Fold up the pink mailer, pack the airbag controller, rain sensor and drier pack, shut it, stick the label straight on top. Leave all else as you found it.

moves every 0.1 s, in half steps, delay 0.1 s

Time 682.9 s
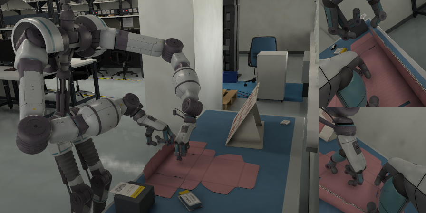C518 R490647567510599496591489460030t524524634i524593636m508554593e375596499 L514669586504600505540493592032t524477634i524404640m509446593e514550698

R419516461512500533500 L429514527e503484510
R397520450518500542500 L455520516501500503500i500502498e501496503
R387522443521500545500 L475524509
R390526447519500544500 L484530507
R417540460514500534500 L495526502
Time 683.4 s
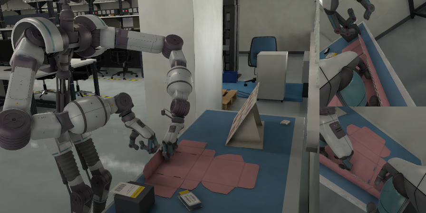C518 R467651557482598508590519461030t524524634i524593636m508554593e364588491 L504672590503600506540493592030t524477634i524407636m509446593e514548700

R448556475510500523500e471486491 L499520502
R474562489506500513500e488502502 L499516502
R495552491
R521532476501500503500
R546514456500500500500 Li499498502
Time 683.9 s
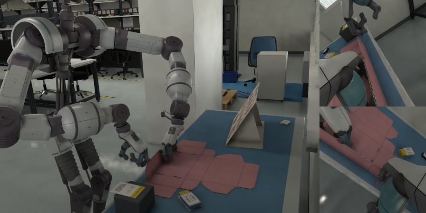C518 R458662551469594513586534463030t524524634i524593636m508554593e357585488 L503674590503600505540494592029t524477634i525409634m509446593e514551699

R569506459495500491500 Li499497502
R575510479492500482500
R571512511491500475500e529526518 Li499497503
R562508529489500474500t500501499i500499499 Li499496503
R547508543490500477500t500501500i500499500
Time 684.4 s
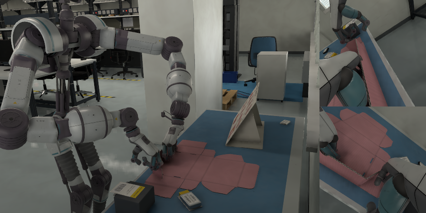C518 R475664548483598508590519461029t524524634i524593636m508554593e364589491 L503674590502600505539494592029t524477634i525409634m509446593e514551700

R536510538491500479500t500505499i501495499m500500497
R520508525494500487500t500509498i501491497m500499496 Li499495504
Rt501513496i502487495
Rt500498500i500503500m500500502
Ri499508502
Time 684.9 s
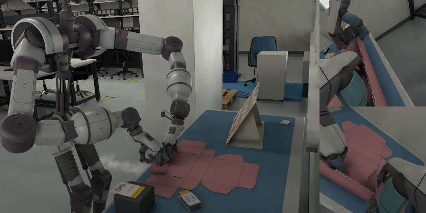C518 R480665553492600503591509460013t525534631i526582632m508554590e366593495 L503674590502600505540495592030t524477634i524408635m509446593e514551700

Ri498511503 Li499494504
R502502501i499507502
hold
R502504501 Li499493503
R503504499i500499500
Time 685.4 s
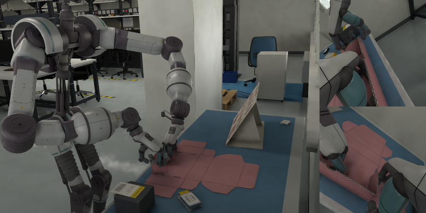C518 R480665553492600503591509460028t524526633i524594636m508554592e366594495 L503674590502600505540495592030t524477634i524408636m509446593e514551700

hold
hold
Ri500498499 Li498493504
Ri500498499 Li498492504
R507504509498500495500t500503500i501497499
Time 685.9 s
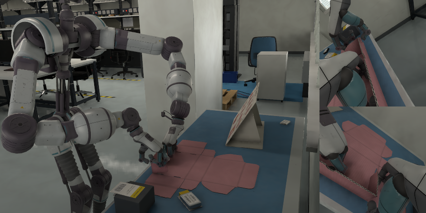C518 R481665553492600503591509460027t524526633i524592635m508554592e366594495 L503674590502600505540495592030t524477634i524408636m509446593e514551700

R515508526494500487500t500505500i501495500
R520508536493500484500i501495500
R519504534i501495500
R515500526i500501500 Li498491504
R511502520t500498500i500499500e518506509
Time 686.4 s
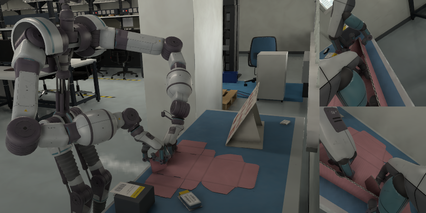C518 R485666559500600500592500460020t524530633i526586635m508554593e368599499 L503674590502600505540495592030t524477634i524408636m509446593e514551700

R511502515t501504498i501494498m500500497
R511502511t501510496i502487495m500500496
R507502509t501515495i502485494
R501500507i501490496m500500496 Li498491503
R498500506t502513496i501491498m500500496
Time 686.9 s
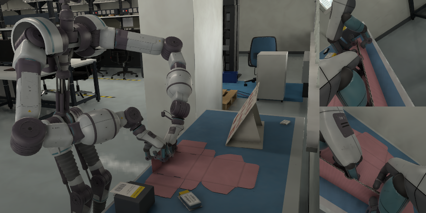C518 R486666562500600500592500460006t524537631i528572629m508555589e371600501 L503674590502600505540495592030t524477634i524408636m509446593e514551700

R498500506t502513496i501494499
R498500504t502513496i501494500m500500496
R499500502t503515495i501494500 L499514502i498490504
R499502502t503515494i501492499m501500496
Rt503515494i502490497m501500497
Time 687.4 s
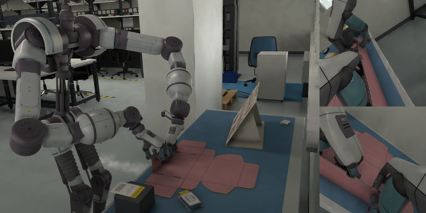C518 R485666563500600500592500460000t523543632i528569632m508556583e370600501 L503674590502600505540495592030t524477634i524407636m509446593e514551700

Rt503515493i502488495m500500497
Rt503516493i502487494m500500497
hold
hold
hold
hold
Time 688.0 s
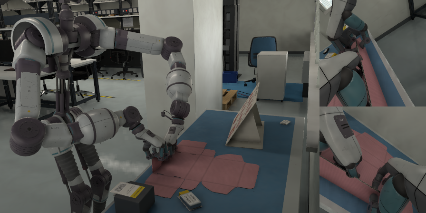C518 R485666562500600500591500459000t525544633i530570633m509556579e370600501 L503674590502600505540495592030t524477634i524407636m509446593e514551701

R503502503t501508496i500492496
R508494501t499500500i500499500 L499512502
R511472500t500499500i500501500 L499502502
R513444499500496500500i500501500 L500490500
R517420496500492500500e521464476 L503482497
R515418495499482502500t501501499i500501500 L506480496i500498500
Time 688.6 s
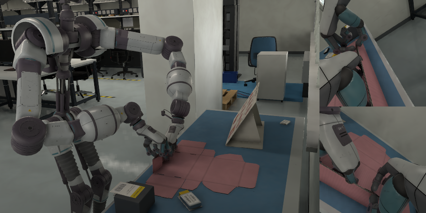C518 R487656562500600500592500462001t524542633i530570633m509556579e373597498 L503672590502600506540494592035t524477634i523398639m509446593e514549701

R514444497499466502500t500497500i499505501m500499503 L509478495i501504498
R514478503498450504500t500493500i498509501m500499507 L510478497i501508497
R512504507500440504500t500493500i497509501m500500507 L509466504i501507497e503474508
R514510508500438504500t500495500m500500508 L508446512i501505498e505458519
R514510508501436503500i498503501m500500507 L508424523502494501500e504440534
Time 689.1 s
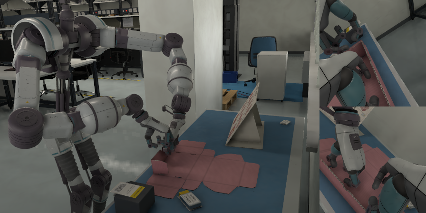C518 R491650563498600498600502502012t524536633i527580635m509555587e375586491 L506662590503600506540493592031t524477634i524406636m509446593e515543703

R512512507501436503500 L502420531504488502500i500501500e500436543
R511510505501438503500m500500503 L497436535506474502500e501430535
R510510506500442504500 L488464534507460505500e499446530
R510512506500444504500 L479490535510452506500e493484538
R515508506501444503500 L481490531511450505500e486522557
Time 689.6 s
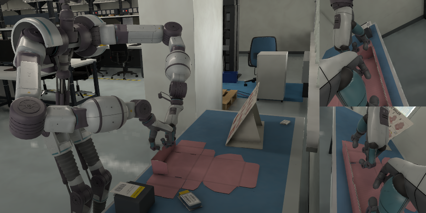C518 R494652565497600495585505552013t524535633i526581635m509555592e383575487 L504650599499599511516489598030t524477634i524407636m509446593e515530712

R515508506501442503500 L479492535511448505500e481540563
R511512509500440504500 L478496539509444504500e480540561
R514514508500440504500 L481490537509442504500
R512524507500444504500 L479490537509442504500
R504554506500458504500 L478494539511442505500
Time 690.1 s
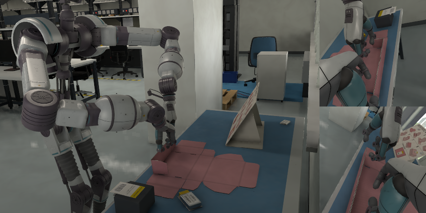C518 R497655567498600494550506587013t524535633i526581635m509555592e395571490 L499647609488598517469480593030t524477634i524407636m509446593e510538727

R498586506500476504500 L478494539512440503500e485522531
R489596506499490502500 L480494539512440503500e488516523
R482584508 L477494540511442505500e490514520
R481558505 L476494542513442505500e490514515
R484542507 L475492540513442505500e491512511
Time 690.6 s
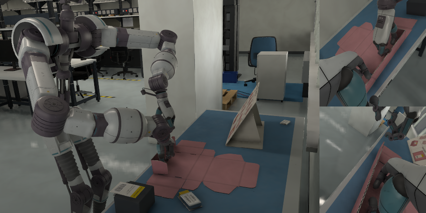C518 R495674568497600494540507592013t524535633i526581635m509555592e397580495 L493645619476596516429471564030t524477634i524407636m509446593e506543734

R491530505500500500500 L478492534511448505500e495510507
R495526502 L484498530509460504500e498508504
R496524500i500502501 L487512521507474503500e501512498
R494522498i499504503 L494528509e501516492
Ri499505504 L496548500e501524487
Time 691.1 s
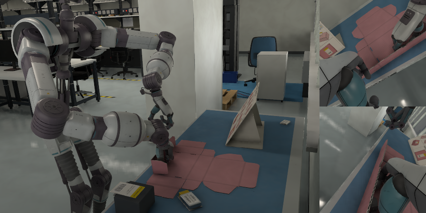C518 R494677569498600495540506591011t524535633i527579632m509555592e396582496 L489646625469594513414466537030t524477634i524407636m509446593e505546735

Ri499505505 L498564499e500532485
Ri499506506 L500564500e499532487
Ri498506506 L503550499
Rt500499501i498507507 L520530499
Rt500500501i498508507 L552514499
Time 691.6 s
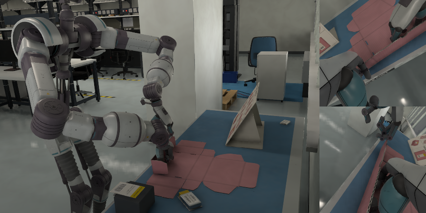C518 R494677569498600496540505592012t524535633i526579633m509555592e396582496 L490659625468594514414466537030t524477634i524407636m509446593e505552732

Ri498509507 L574504489498500495500
Ri498509507 L577504471493500484500e507498483
Ri498510507 L560506449490500477500e511512468
L535508434489500474500e511524457
Ri498511507 L514508434490500477500t500499500e508534454
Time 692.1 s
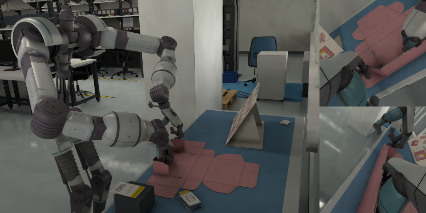C518 R494676569498600496540505592012t524535634i526579634m509555592e396582496 L505661617481598508410479539030t524477634i524408636m509446593e507554727

Ri498512507 L501508440489500478500t500497499i500503499m500500499e505534457
L498506456492500484500t501492499i501507498m500500496
Ri497513507 Lt501489498i502511497
Lt500501500i500499500m500500501
Ri497514507 L503500499i499495501
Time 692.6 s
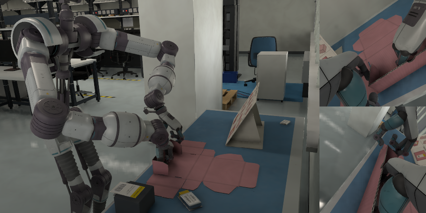C518 R494676569498600496540505592012t524535634i526579634m509555592e396581496 L505662608491600503409491540017t525468633i526416634m509446590e507559720

Li499492502
Ri497515508 Li499495501
hold
Ri497515508 L504502500
Ri497516508 L507504499
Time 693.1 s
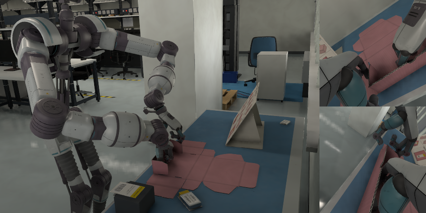C518 R494676569498600496540505592012t524535634i526580635m509555592e396581496 L505662608492600503409491540028t524475634i524407636m509446593e507559721

Li500501500
hold
Ri497517508 L503500499
Li500501500
Li500502500
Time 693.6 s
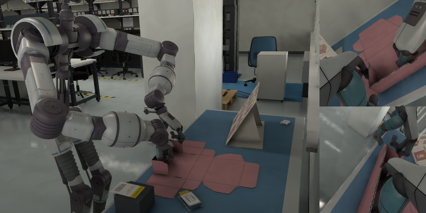C518 R494676569498600496540505592012t524535634i526580635m509555592e396581496 L505662608492600503409491540028t524475634i524408636m509446593e507559720

Ri497518508
Li500501499
L501504492500500496500t500497500i500503500
Ri497518508 L495506474496500488500t500495500i501505500
Ri497519508 L490508461493500484500
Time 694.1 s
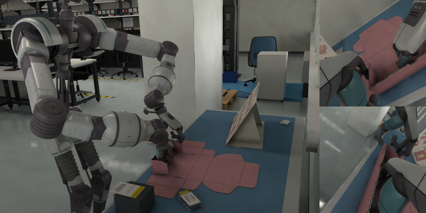C518 R494676569498600495540505592012t524535634i526581635m509555592e396581496 L505663606495600502408495540023t524472634i525412635m509446593e507560719

L487506462t500496500i501505500
L490504470498500495500i500500499e504512469
L496502477i500499500
L499502482t500498500
L499502487t501498498i501505499m500500499
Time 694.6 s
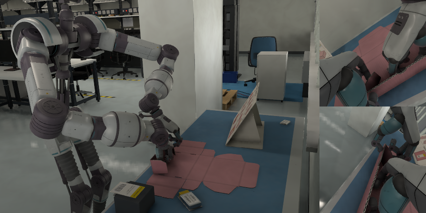C518 R494676568498600495540505592013t524535634i526581635m509555592e396581496 L503663599500600500408500540019t524469634i525414635m509446592e508564712

Ri496519508 L498502488t501491496i502512496m500500496
L497502492t502486494i503517493
L498502495t501489496i501510496m500500496
L496500498t500494499i500503500m500500496
L497500501t500500502i499498504m500500496
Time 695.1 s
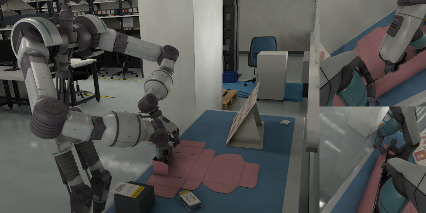C518 R494676568498600495540505592013t524535634i526581635m509555592e396581496 L502663597500600500408500540001t525458629i528428630m509445588e508565711

L497500501t500500502i500500503m500500496
Ri496520508 Lt500498501i500503501m500500496
L500504500t500495499i501506499m500500496
Lt500494499m500500496
R497526503 Lt501494499i501505499m500499497
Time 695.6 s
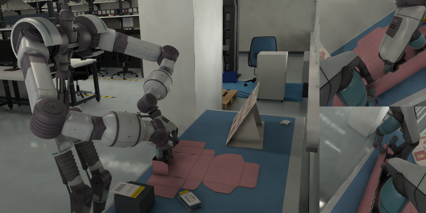C518 R494676568498600495540505592013t524535634i526581635m509555592e396581496 L501663598500600500408501540000t525456631i527429633m509445581e507565711

Li501505499
Lt501493497i501507497
Lt501491496i501509496
Lt502489495i502510495
Lt501488494i502512494
Lt502486493i503513493
hold
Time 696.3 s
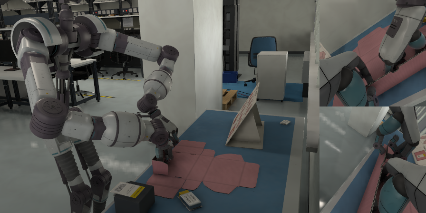C518 R494676568498600495540505592013t524535634i526581635m509555592e396581496 L501663597501600500408501539000t525455632i527430634m509444579e507565711

L502504501t502485493i503515493
R498522506 L502504501i501515492
R499518508 L501504503
R503516519 L503506510i497516490
R506518528 L506506522
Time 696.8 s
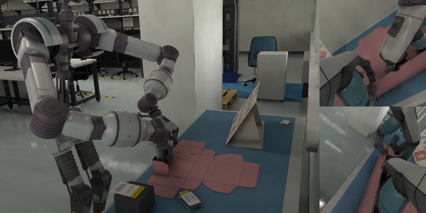C518 R494676569498600495540505592013t524535634i526582636m509555592e396581496 L502663598501600500408501539000t526455632i531429636m509444579e507565712

R509518536 L510506534e499484530
R512520539i497519506 L515504538
R513520538i497518506 L514504536
R511520532i497517506 L511504531
R505520524 L507504520
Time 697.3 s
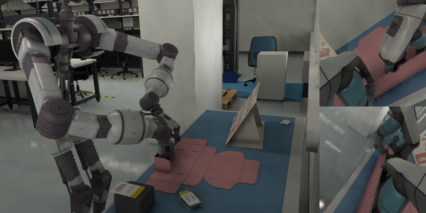C518 R497675577498600495539505592014t524535634i525584636m509555592e401583499 L504663607501600500408501539000t524454632i527430635m509444579e506562720

R503520514i497516505 L504504510
Ri497514505 L502504505
hold
Ri498513505
Ri498512505
Lt503486493
Ri498511505 L504504502t502491496i502509495
R499520502 L507500499t500499499i500502499
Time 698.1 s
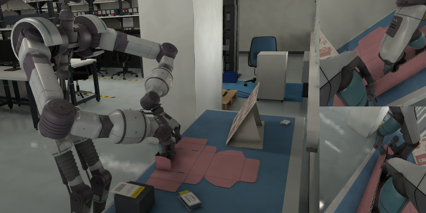C518 R497675579498600495540505592015t524535634i525585636m509555592e402583500 L505663608501600500408501539000t524454632i527430635m509444579e506562722

Ri498510505 L512488498t500501500i500499500
L514466497e507474503
Ri498509505 L519444495501504503500t500501500i500499500e510458508
L526432495503512503500i500499500e511444515
Ri498509505 L540438497504524506500t500503499i499495500m500500501
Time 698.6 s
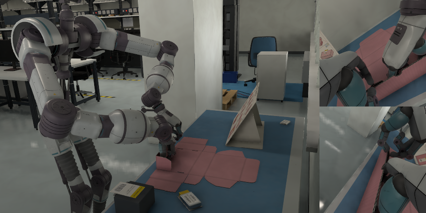C518 R498676579498600495540505592014t524535634i525584636m509555592e402583500 L507655607500600500409500541000t524457633i527428635m509444579e507555723

Ri498508505 L553466502507538509500t500507500i499492500m500501506
L561490503508550512500t500511501i499489500m500502509
L567502505509556515500t500511501i499488500m500502509e511434505
Ri498508505 L566504503509558515500t500511501i498488500m500500507e515428489
Ri498508505 L566502503509556515500t499510502i498490501m500499505e520428471
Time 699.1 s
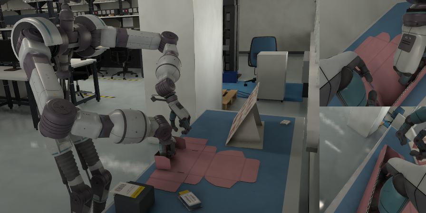C518 R498676579498600495540506592013t524535634i526583636m509555592e402583500 L520648608494599509431490571018t524469633i526415635m509447588e510539726

R498518499 L561502503506554511500t500506501e519434463
R498514499 L557502504503548510500e518442462
R496510498i498507504 L550502503497542507500m500500501e513448462
R498504499i498507504 L547502506494538504500e506476479
R501496498 L545502505489538500500e496518509
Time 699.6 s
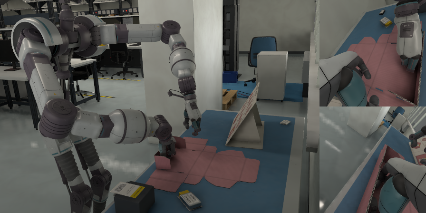C518 R498675579498600495540506592014t524535634i525583636m509555592e402583500 L532648609492598515465483592030t524476634i524407636m509445592e513527718

R504488500i499505503 L543504506487538501500e486560533
R516486493t500496499i499507501 L541506510485538500500e481584542
R529486486t500495499i500503498e520486504 L546504510483540500500e476596538
R545494475i501499496e527488509 L546506510481544499500e474604526
R571492458i501496496e541490521 L552506510478548500500e475600507
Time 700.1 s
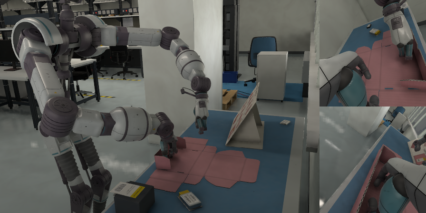C518 R501672577497600494540507592021t524531633i524591638m509555592e405581500 L545648610496600505501495600030t524476634i524407636m509446593e509545726

R594490443t500493501i500502498e551494529 L555510509478550500500
R593490425503500499500i499504500e543496526 L551528508480546501500
R575494412508500497500t500494501e526500517 L541550506485538500500
R544494391513500494500 L522582505492524499500
R518494376516500492500 L506600500496510498500
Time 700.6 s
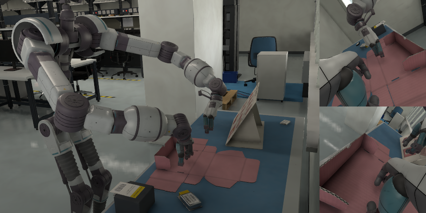C518 R521670560498600497539503592029t524524634i524593636m509555592e413580505 L557654612495599489537512592030t524476634i524407636m509446593e507563717

R500504373518502492500 L496598500
R497514384516502492500 L496574500
R500522420511500494500e495514507 L500546500e497518480
R500534457506500496500e506512513 L499536502
R501538487 L499524502
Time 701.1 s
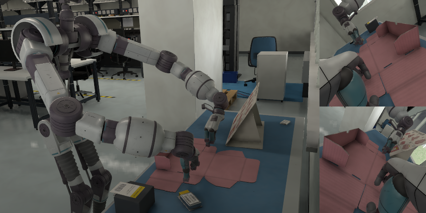C518 R522671534505599511539488591030t524523634i524593636m509555592e409584505 L557672611495599488539513591030t524476634i524407636m509446593e505572710

R499532497 L497516501
R498522499 L497508501
R498516499 Lt500501500
Lt500501500
L500506500
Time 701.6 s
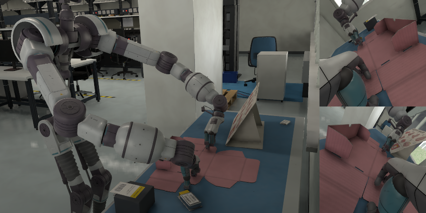C518 R523676533506599511540488591029t524524633i524593636m509555592e410585507 L557674612495599489539512591030t524476634i524407636m509446593e504573710

hold
Rt500499502 Lt500501501
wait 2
R503506503502498501500t500498502 L503504493t501502502
R505504504 L503504486500498500500
R508504507502498501500 L500504483
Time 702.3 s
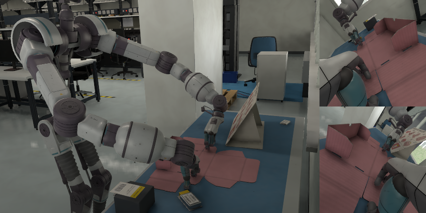C518 R523676533505599510539489591030t524523634i524593636m509555592e411585507 L557674611495599489539512591030t524477634i524407636m509446593e505573709

R506504511 L498504484
R507504514t499499501 L495506485t499500501
R506506513 L495506485
R506506511
Rt499502500 Lt498498500
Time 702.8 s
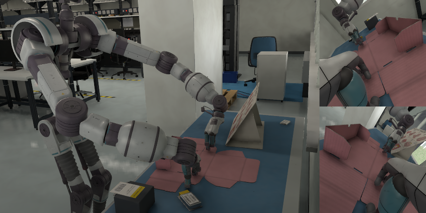C518 R524676535504599510539489591033t525521635i524593636m509555592e412585508 L557673609496599490538511592033t525479635i524407636m509446593e505573708

Lt498497499
R503508508t498504499
Lt498496499
R503506508510498497500t498504498 L497506490491500505500t498496499
R503502508521498491500t498504498 L497502490479500509500
R504498506531498487500t498505498 L497498492469502513500t498495498
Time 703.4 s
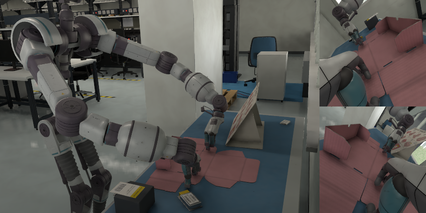C518 R524676534505599513539486591032t524521635i524593636m509555592e411587508 L557673609495599487538514592032t525479635i524407636m509446593e504574709

R502496505534500486500t498505498 L496498494464502515500
R503496508529500488500 L497498492469502513500
R504494510517498494500t499505498 L496496490t498494497
R506490513507498499500t499506497 L495490485495502502500e503496497
R507482516500498500500e501488492 L494482483500500500500e507484503
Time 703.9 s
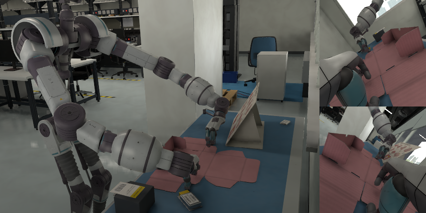C518 R523673534513594532537466586032t524522635i524593636m509555592e409591510 L557671609487594468536534587032t524478635i524407636m509446593e501580710

R505482519 L492482484
R505488515500500500500 L490490487500502500500t499495498
hold
R502508512t500503499
L496504488499500502500
